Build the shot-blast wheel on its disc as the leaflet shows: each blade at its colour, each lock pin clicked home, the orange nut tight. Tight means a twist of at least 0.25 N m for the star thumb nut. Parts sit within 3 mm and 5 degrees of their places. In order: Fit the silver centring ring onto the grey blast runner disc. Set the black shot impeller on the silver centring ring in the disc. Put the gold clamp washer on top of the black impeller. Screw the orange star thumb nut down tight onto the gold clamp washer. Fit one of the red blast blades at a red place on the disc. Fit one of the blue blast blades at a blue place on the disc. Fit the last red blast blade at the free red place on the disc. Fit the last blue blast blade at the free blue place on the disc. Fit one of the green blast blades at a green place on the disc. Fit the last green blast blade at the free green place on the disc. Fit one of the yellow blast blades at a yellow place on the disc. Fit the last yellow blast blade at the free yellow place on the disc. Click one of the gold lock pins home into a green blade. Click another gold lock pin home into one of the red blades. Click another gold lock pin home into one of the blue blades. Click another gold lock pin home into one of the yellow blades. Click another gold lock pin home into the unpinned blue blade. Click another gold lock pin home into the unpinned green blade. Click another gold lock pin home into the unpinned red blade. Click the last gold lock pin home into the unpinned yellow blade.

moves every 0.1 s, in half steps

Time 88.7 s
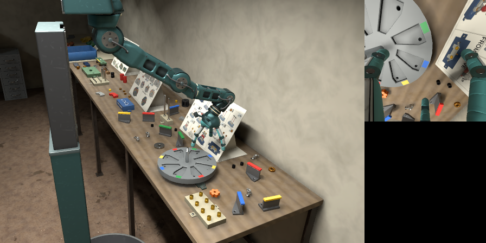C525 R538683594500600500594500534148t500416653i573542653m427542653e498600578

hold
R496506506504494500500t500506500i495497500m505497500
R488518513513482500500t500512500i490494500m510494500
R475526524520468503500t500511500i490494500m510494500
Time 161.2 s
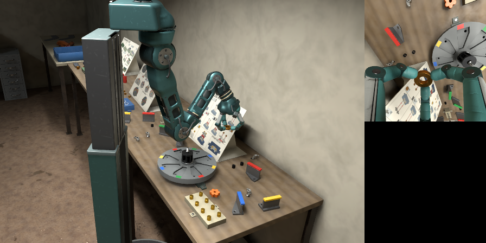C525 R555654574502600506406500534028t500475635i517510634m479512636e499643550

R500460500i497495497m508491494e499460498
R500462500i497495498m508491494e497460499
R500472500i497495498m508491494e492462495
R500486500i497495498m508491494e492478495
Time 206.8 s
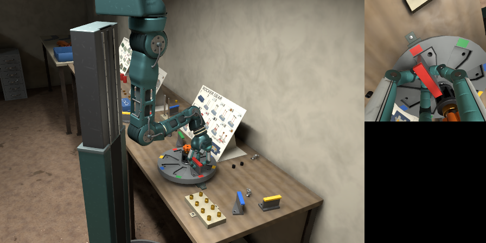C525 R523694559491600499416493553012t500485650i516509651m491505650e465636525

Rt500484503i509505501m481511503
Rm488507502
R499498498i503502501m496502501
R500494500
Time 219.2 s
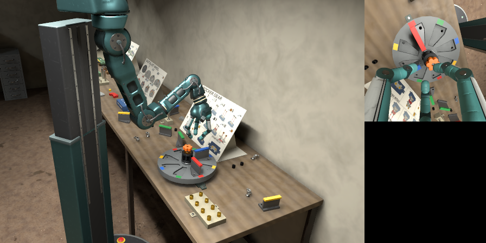C525 R518663573486599498414489550037t500473653i523513653m477513653e460632552

B437503442
B434504439
B432504436
B430504436
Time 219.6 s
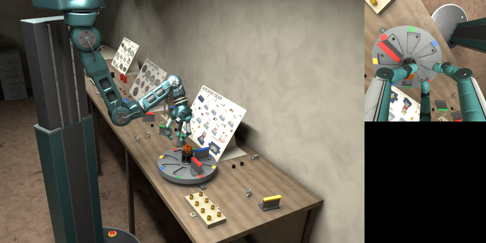C525 R496663568486599501425489565037t500473653i523513653m477513653e435632558

B428504434
B428505433
B429505433
B430505436
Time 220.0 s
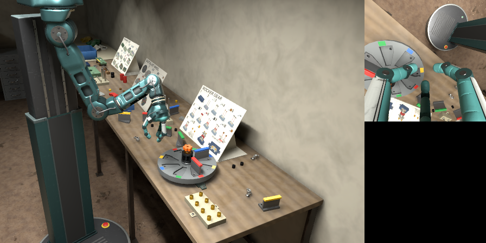C525 R471663568486599504440489579037t500473653i523513653m477513653e410632571

B430504437
B433504439
B436504440
B438504443
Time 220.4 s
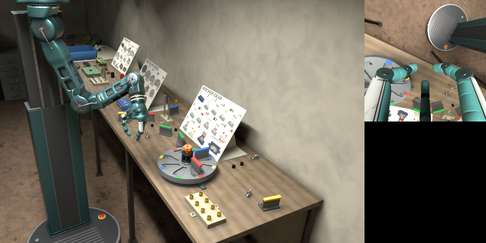C525 R449663572487599506457489589037t500473653i523513653m477513653e389632587

B442503448
B446503452
B451503455
B456502460
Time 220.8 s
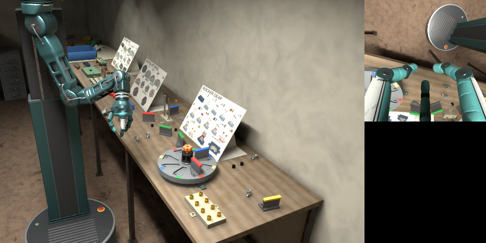C525 R431663579488599508471489595037t500473653i523513653m477513653e375632603

B462502466
B468502470
B474501477
B480501485
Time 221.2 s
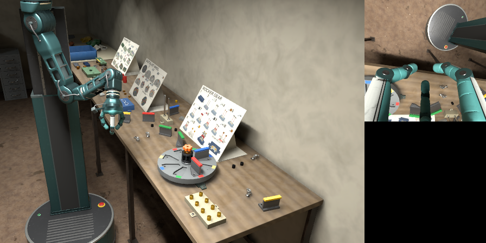C525 R422663584489599509480489597037t500473653i523513653m477513653e367632613

R504500499 B487501489
B494501494
B495501500
B487501507
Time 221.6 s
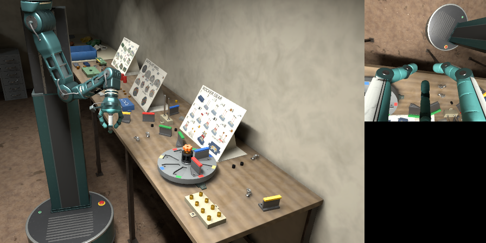C525 R420663587489599509482489598037t500473653i523513653m477513653e366632617

B474501518
B462500531
R497496516 B452499541
B445498547
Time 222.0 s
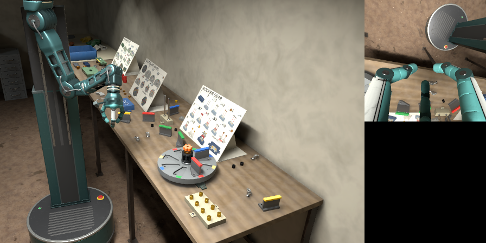C525 R419664602489599509477488597037t500473653i523513653m477513653e363632634

B440497550
B438497551
B439496549
B444497546
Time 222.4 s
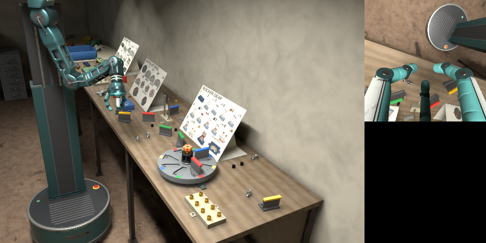C525 R415663645487599507463489592037t500473653i523513653m477513653e356632663

B451497538
B460497531
B472498521
B485498509
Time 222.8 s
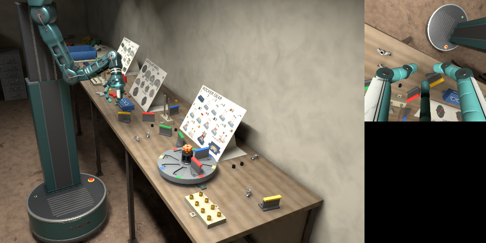C525 R409663669487599505454489588037t500473653i523513653m477513653e349632682

R503502490 B497498504
B505499509
B511499522
B515499535
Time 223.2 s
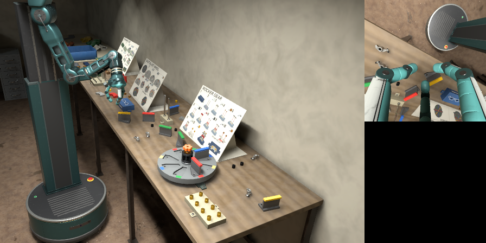C525 R411663672487599505451489586037t500473653i523513653m477513653e350632683

B520499547
R501500502 B524500558
B528500567
R502502499 B530501574
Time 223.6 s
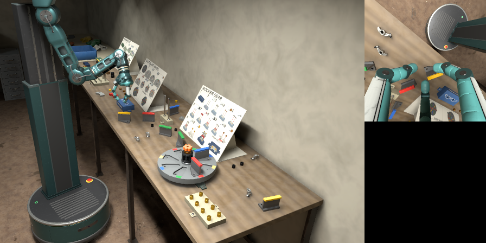C525 R420663681486599503438489578037t500473653i523513653m477513653e358632681

B532501579
R501500502 B533502582
B533502582
B532502580
